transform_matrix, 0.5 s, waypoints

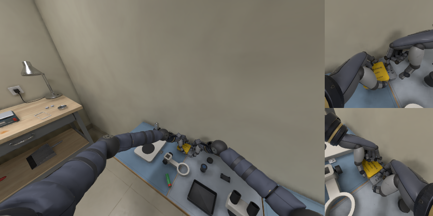R 607 -48 42, -13 36 -92, 97 22 -5, 19, tips 15 22 124, 16 68 125, 6 43 75, -10 40 66, -21 39 60. L 636 -8 33, -18 -54 -82, -94 33 -2, 41, tips 15 -10 125, 16 -88 128, 6 -45 63, -10 -43 56, -22 -42 51. Camera 130 24 677, 81 23 -55, 27 -96 0
right matrix: -0.186 0.974 -0.132 0.607 0.907 0.222 0.358 -0.048 0.377 -0.053 -0.925 0.042; gripper: 0.019; thumb: 0.015 0.022 0.124; index: 0.016 0.068 0.125; middle: 0.006 0.043 0.075; ring: -0.010 0.040 0.066; little: -0.021 0.039 0.060
left matrix: -0.284 -0.942 -0.177 0.636 -0.772 0.334 -0.541 -0.008 0.568 -0.018 -0.823 0.033; gripper: 0.041; thumb: 0.015 -0.010 0.125; index: 0.016 -0.088 0.128; middle: 0.006 -0.045 0.063; ring: -0.010 -0.043 0.056; little: -0.022 -0.042 0.051

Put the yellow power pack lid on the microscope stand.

right matrix: -0.174 0.970 -0.169 0.603 0.913 0.223 0.342 -0.049 0.369 -0.095 -0.924 0.021; gripper: 0.030; thumb: 0.015 0.021 0.124; index: 0.012 0.090 0.126; ring: -0.010 0.041 0.066; little: -0.020 0.039 0.060
left matrix: -0.282 -0.942 -0.180 0.638 -0.772 0.335 -0.541 -0.007 0.570 -0.014 -0.822 0.038; gripper: 0.026; thumb: 0.018 -0.043 0.119; index: 0.018 -0.055 0.125; ring: -0.010 -0.044 0.055; little: -0.021 -0.041 0.051
